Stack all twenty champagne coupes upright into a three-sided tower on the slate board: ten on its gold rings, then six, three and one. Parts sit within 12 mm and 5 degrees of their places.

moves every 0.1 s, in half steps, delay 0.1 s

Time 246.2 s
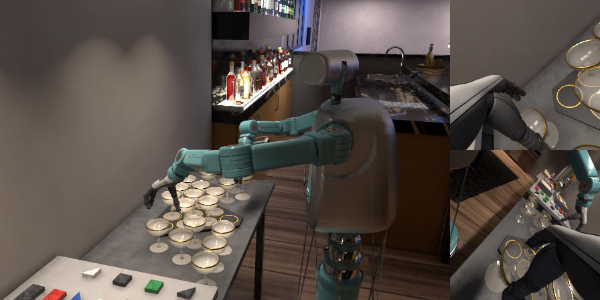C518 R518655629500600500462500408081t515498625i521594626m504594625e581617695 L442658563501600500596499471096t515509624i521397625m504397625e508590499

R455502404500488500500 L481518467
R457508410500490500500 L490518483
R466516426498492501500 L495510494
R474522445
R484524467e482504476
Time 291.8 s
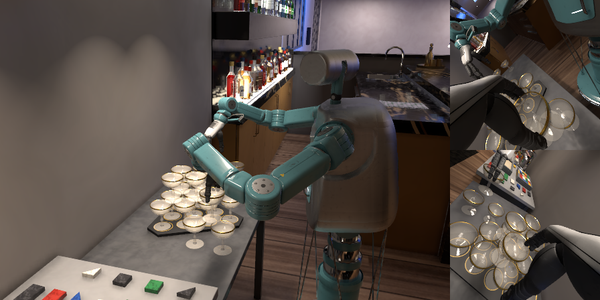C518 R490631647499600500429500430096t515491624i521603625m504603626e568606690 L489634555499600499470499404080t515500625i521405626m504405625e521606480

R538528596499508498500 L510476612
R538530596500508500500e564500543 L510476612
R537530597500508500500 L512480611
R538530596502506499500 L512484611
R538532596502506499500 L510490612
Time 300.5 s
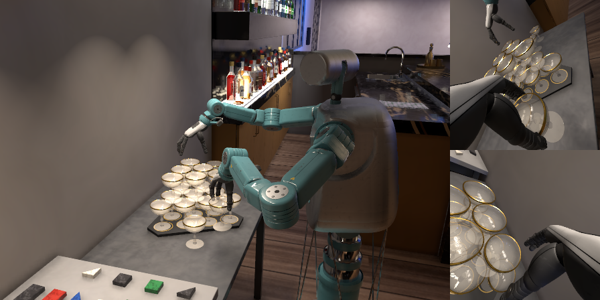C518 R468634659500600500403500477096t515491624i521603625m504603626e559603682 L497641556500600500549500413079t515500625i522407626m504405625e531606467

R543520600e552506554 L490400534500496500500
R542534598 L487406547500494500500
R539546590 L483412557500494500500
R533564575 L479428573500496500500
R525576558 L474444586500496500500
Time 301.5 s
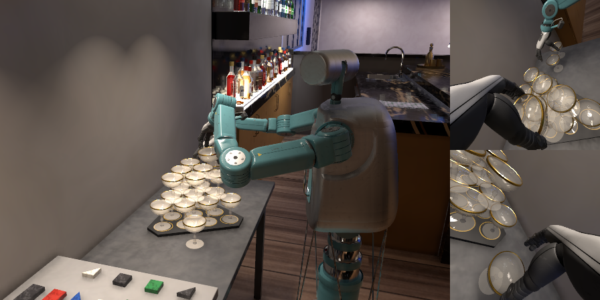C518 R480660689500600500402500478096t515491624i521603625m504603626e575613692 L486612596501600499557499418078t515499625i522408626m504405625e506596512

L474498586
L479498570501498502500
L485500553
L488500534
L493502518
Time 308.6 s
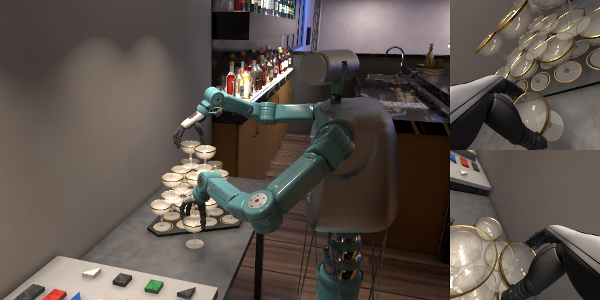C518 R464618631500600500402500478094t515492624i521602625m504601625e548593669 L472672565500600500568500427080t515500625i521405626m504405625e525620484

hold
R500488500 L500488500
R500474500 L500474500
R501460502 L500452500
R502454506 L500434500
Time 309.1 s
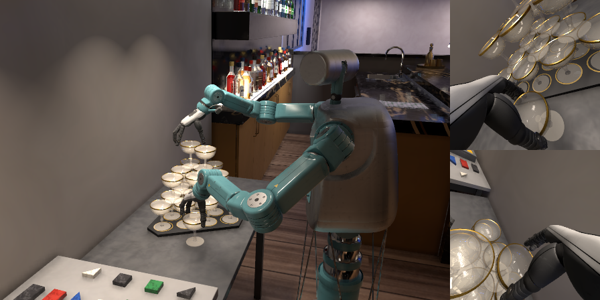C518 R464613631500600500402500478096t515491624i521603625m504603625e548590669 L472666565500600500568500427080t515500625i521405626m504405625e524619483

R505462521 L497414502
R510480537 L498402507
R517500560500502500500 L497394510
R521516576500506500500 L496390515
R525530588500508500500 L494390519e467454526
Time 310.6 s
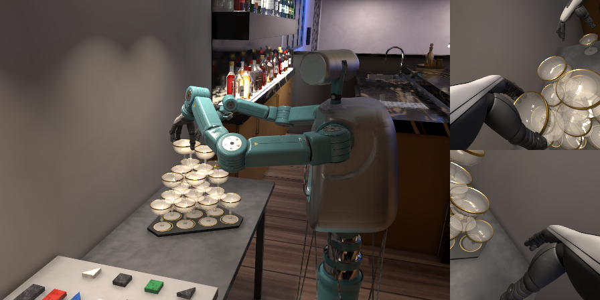C518 R482637694500600500400500505096t515491624i521603625m504603625e576604697 L460606601501600500568499427080t515500625i521405626m504406625e505589524

R525562588500514500500 L481520551
R524564584500512500500 L488526528
R522566578501510502500 L495524511
R517560564503508500500 L498514501
R513552548
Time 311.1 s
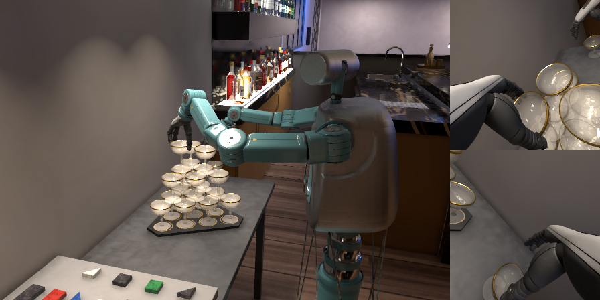C518 R487654715500600500401500516096t515491624i521603625m504603625e582609699 L457611608500600500568500427080t515500625i521405626m504406625e505590531

R507542527500502500500 L500500500
R504528512e502502499
R502514503
hold
hold
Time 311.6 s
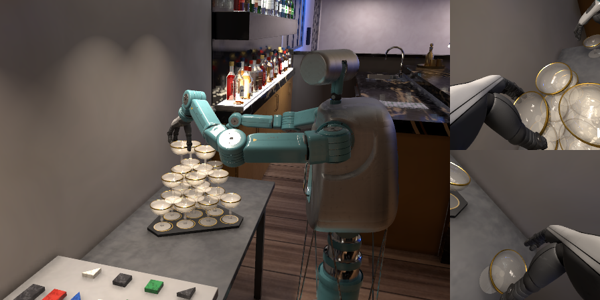C518 R489661719500600500401500517096t515491624i521603625m504603625e582610698 L457611608500600500568500427080t515500625i521405626m504406625e505590531

R500500500
R500502500 L500500500
R499514498 L501510502498500501500
R497528500 L502520503
R497538500 L502524503
R499538498t500504500i500499500m501497500 L501522502
R500532500t500506500i500493500m501495500 L502516499
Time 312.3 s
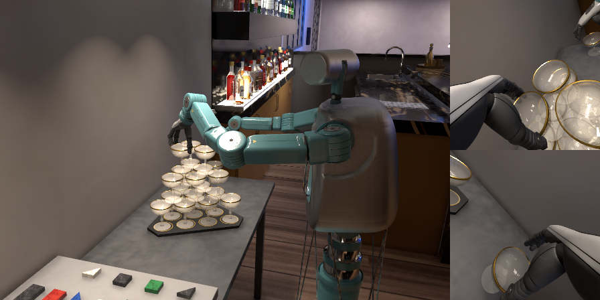C518 R488667719500600500401500517096t515491624i521602625m504603625e581612696 L458615609500600499568500427080t515500625i521405626m504406625e506592531

R500524500t500506500i500490500m500494500 L502510499t501491501i499505501m501504500
R500514500t500506500i500496499m500494500 L500506500t500497500i500502500m500501500
R500508500t500501500i500502500m500495500 L500504500t500501500i500499500m500499500
Rt500505501i500498501m500499501 Lt500501500i500499500m500499500
Rt500510501i500493501m500499500 Lt500501500i500498500m500498500
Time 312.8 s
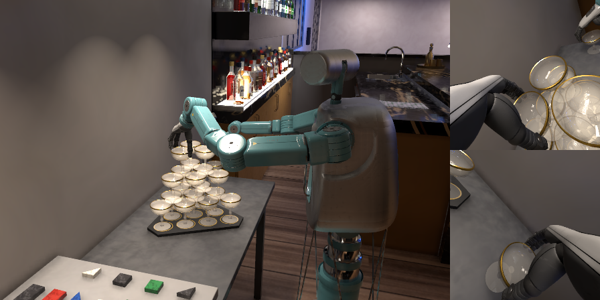C518 R488671719500600500401500517084t515497624i521597625m504595625e580614695 L458618609500600499568500427083t515502624i521404625m504404625e506593531

Rt500515501i500490501m500497500 Lt500502500i500498500m500497500
Rm500496500 Lt500506500i500495500m500494500
Rt501514501i499489501m500495500 Lm500494500
hold
R500498500m500495500 L500498500t500501500
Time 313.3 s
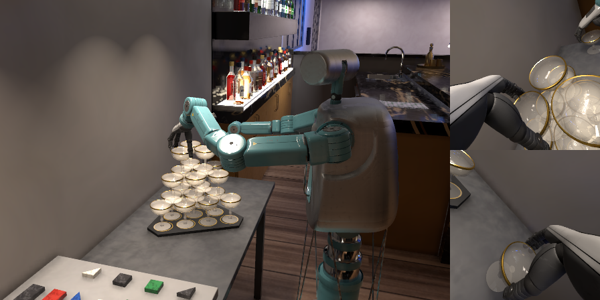C518 R488672719500600500401500517080t515500624i521595626m504595625e580614695 L458618609500600499568500427095t515508624i521398625m504398625e506593531

R500488500 L500488500
R501474502 L500474500
R500454500 L502458499i500499500
R500436497 L502446493
R499416496 L503452478498500501500
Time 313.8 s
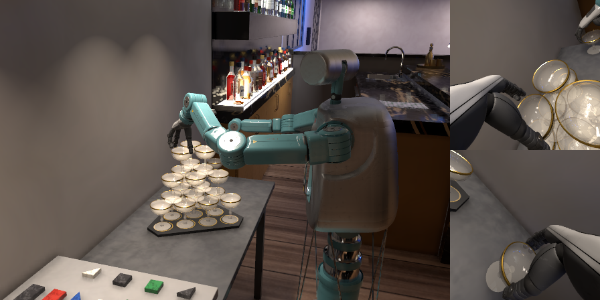C518 R488665719500600500401500517080t515500624i521595626m504595625e581611698 L458611609500600499568500427096t515509624i521398625m504397625e505589531

R497400492500498500500 L508464460
R497394485 L513484436500498500500e495502436
R496392481500498500500 L516502417e497514415
R495392474500496500500 L519520401499496498500
R494394468e486454505 L520530396499494498500
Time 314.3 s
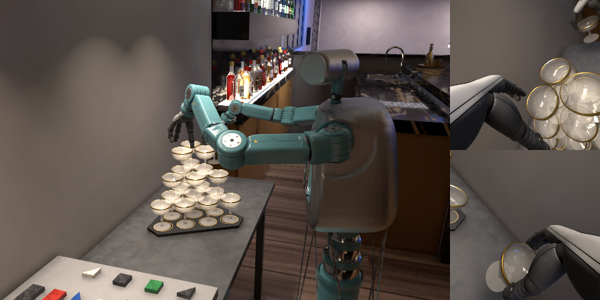C518 R488638715500600500401500515080t515500624i521595626m504595625e581601701 L461606593499600499569500428096t515509624i521398626m504397625e505591514

R490398460500496500500 L522536395500494500500
R490402453 L519540394500494500500
R487408442499496498500 L519540394499494498500
R486412433 L520540396500496497500
R484420425500496500500 L522540397500496497500
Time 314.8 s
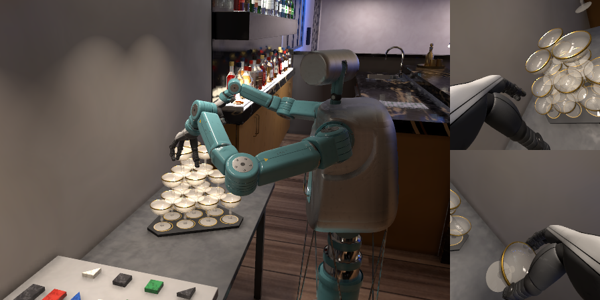C518 R485612703500600500401500512080t515500624i521595626m504595625e574590699 L466616565499600499573500432096t515509624i521398626m504397625e514599487

R482428419 L520542399499494498500
R481438413500496500500 L518544400500494500500
R481446407 L519542404500496500500
R481454403500496500500 L516538417499496498500
R479460401500496500500e462472461 L513534436
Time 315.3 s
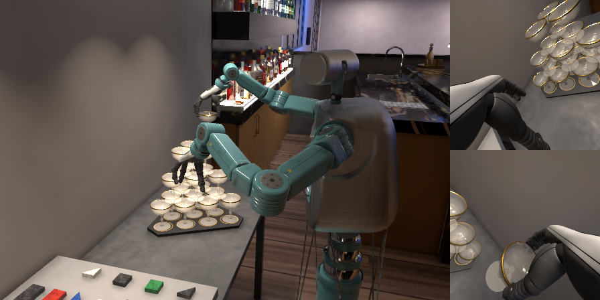C518 R480595680500600500400500509080t515500624i521595626m504595625e563583691 L472627538499600499576500435096t515509624i521398626m504397625e532598464

R478468399498496501500e463474460 L508528460
R478472395498496501500e460476452 L503522478
R479474394500496500500e458476446 L502512489500500500500
R479476394 L499504496
R478478395500496500500
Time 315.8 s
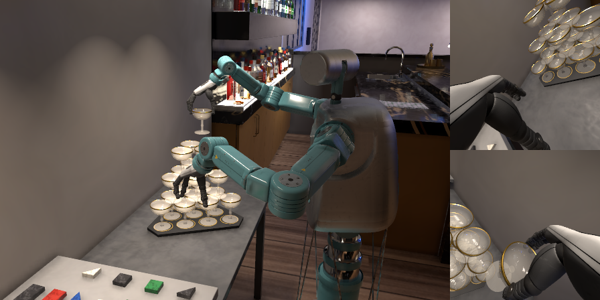C518 R475587652500600500400500506080t515500624i521595626m504595625e553576677 L473633530500600499576500435096t515509624i521398626m504397625e537597460

R479478397
R480484398
R481490403498498501500
R482500419
R487508438
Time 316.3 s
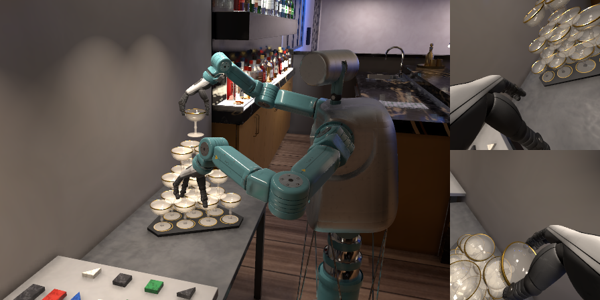C518 R469583625500600500400500504080t515500624i521595626m504595625e545571659 L473633530500600499576500435096t515509624i521398626m504397625e537597460

R493516463 L501500502
R497518482
R499512496
hold
hold
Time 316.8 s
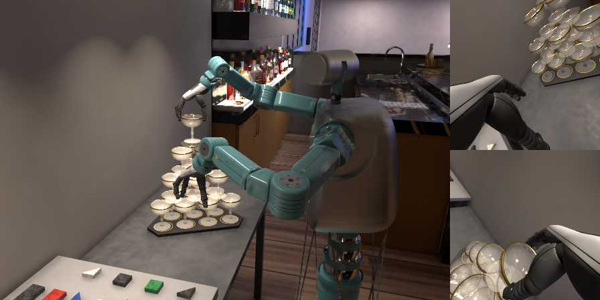C518 R468586618500600500400500504080t515500624i521595626m504595625e543573656 L473633530500600499576500435096t515509624i521398626m504397625e537597460

hold
R500512500
R502522499
R500526500t499514501
R500520500
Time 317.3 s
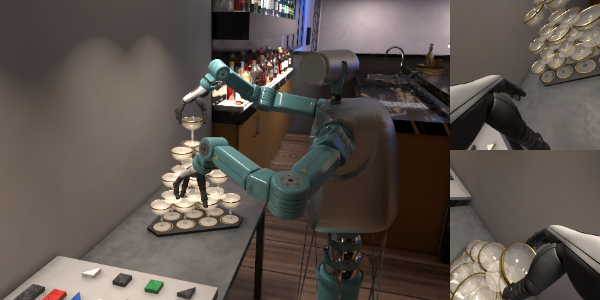C518 R468590618500600499400500503080t515500624i521595626m504595625e543575657 L473633530500600499576500435096t515509624i521398626m504397625e537597460

R500516500e503506508
R500512500502500499500t500511501i500492501m500497500e502502503
R500506500t500504500i500497500m500499500e500498500
R500504500t501500500i500501500m500501500
Rt501499500i500501500m500501500
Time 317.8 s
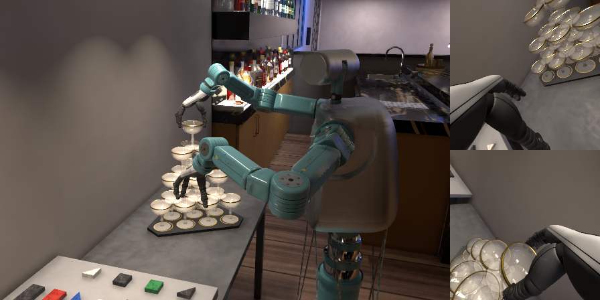C518 R468593618500600500400500503082t514498624i521595625m504595625e543576658 L473633530500600499576500435096t515509624i521398626m504397625e537597460

Rt500499500i500502500m500502500
Rt500498500i500502500m500503500
Rt500494500i500505500m500506500
Rt500494500m500506500
Ri500503500
hold
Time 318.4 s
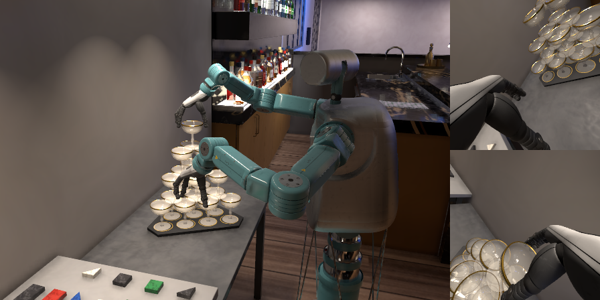C518 R468593618500600500400500503096t515491624i522602625m504602625e543576658 L473633530500600499576500435096t515509624i521398626m504397625e537597460

R500496500
R500486500
R502472499
R503458500
R506454508
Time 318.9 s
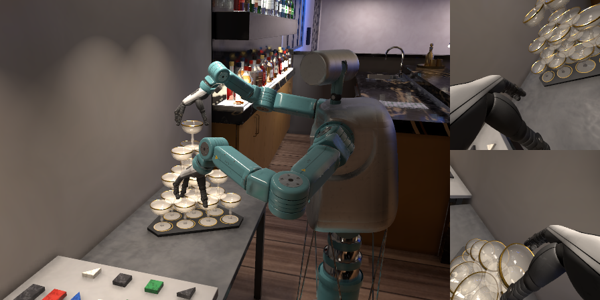C518 R468589618500600500400500503096t515491624i522603625m504603625e544573657 L473633530500600499576500435096t515509624i521398626m504397625e537597460

R514460519
R526472535
R541486556500498500500
R554502570500496500500
R561514579500496500500
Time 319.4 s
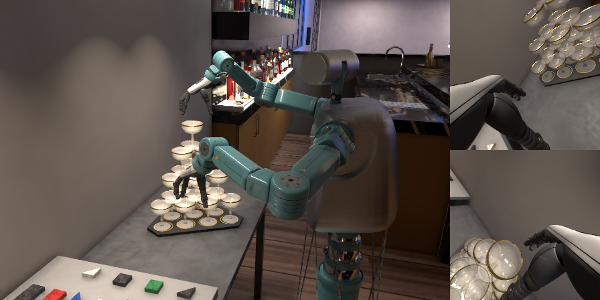C518 R475581627500600500400500502096t515491624i522603625m504603625e548573668 L473633530500600499576500435096t515509624i521398626m504397625e537597460

R563522583499496498500e548534589
R564526584499494498500e555534586
R564530584499494498500e561536579
R563534583500494497500
R563534583502494499500
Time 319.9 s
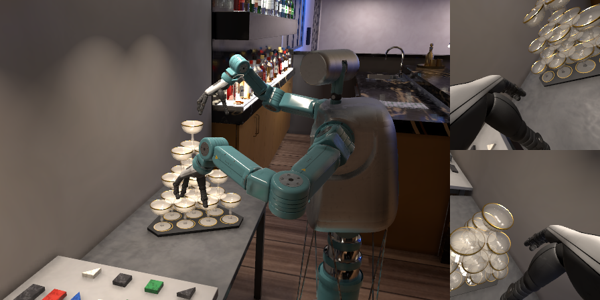C518 R492588649499600500400499498096t515491624i522603625m504603625e563583690 L473633530500600499576500435096t515509624i521398626m504397625e537596460

R562536581500494500500
R562536581499494498500
R562536581500494497500
R561536579
R560538578500496500500
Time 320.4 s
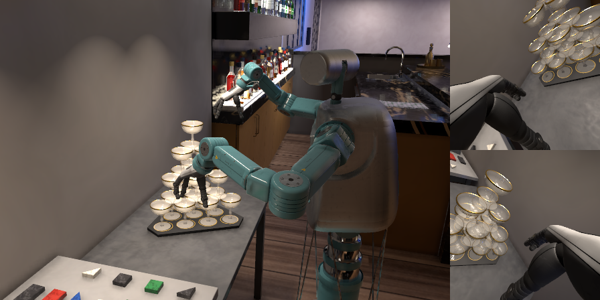C518 R509597671500600500400500492096t515491624i522603625m504603625e586591705 L473633530500600499576500435096t515509624i521398626m504397625e537596460

R555538571500496500500
R545534558
R534528542
R520524527
R511518515
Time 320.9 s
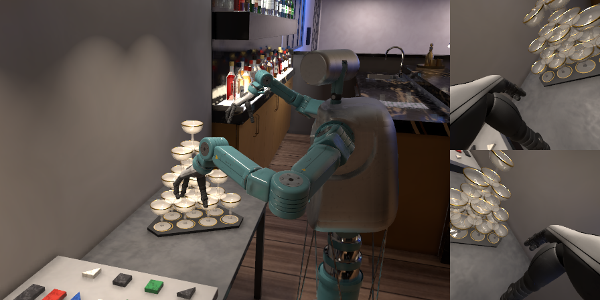C518 R521606687500600500400500490096t515491624i522603625m504603625e605593710 L473633530500600499576500435096t515509624i521398626m504397625e537596460

hold
hold
R500500500
hold
hold
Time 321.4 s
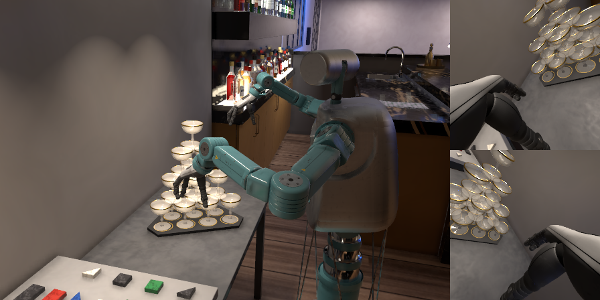C518 R522608688500600500400500490096t515491624i522603625m504603625e606593710 L473633530500600499576500435096t515509624i521398626m504397625e537596460

hold
hold
hold
hold
hold
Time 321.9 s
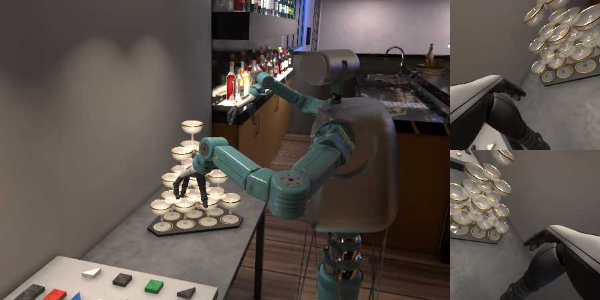C518 R522608688500600500400500490096t515491624i522603625m504603625e606593710 L473633530500600499576500435096t515509624i521398626m504397625e537596460

done
